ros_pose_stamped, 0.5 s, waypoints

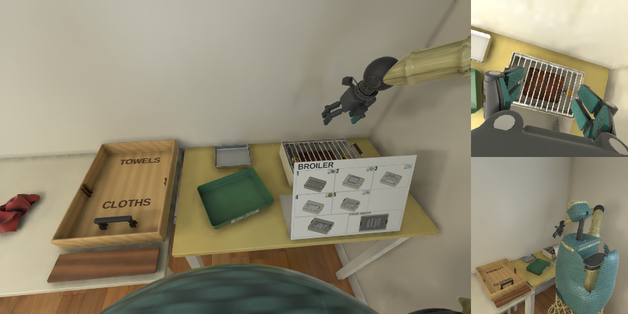R 739 -441 297, 40 1 -92, 1 -100 0, 95. Base. Head -4 47. Camera 130 -7 763, 68 -5 -73, -7 -100 0
pose: {position: {x: 0.7385, y: -0.4413, z: 0.2970}, orientation: {x: -0.979, y: -0.002, z: -0.202, w: 0.003}}
gripper: {position: 0.0955}
base: {forward: 0.0000, left: 0.0000, turn_left: 0.000}
head: {pan: -0.068, tilt: 0.821}

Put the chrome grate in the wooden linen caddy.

pose: {position: {x: 0.7372, y: -0.4409, z: 0.1587}, orientation: {x: -0.979, y: -0.002, z: -0.204, w: 0.003}}
gripper: {position: 0.0828}
head: {pan: -0.068, tilt: 0.823}
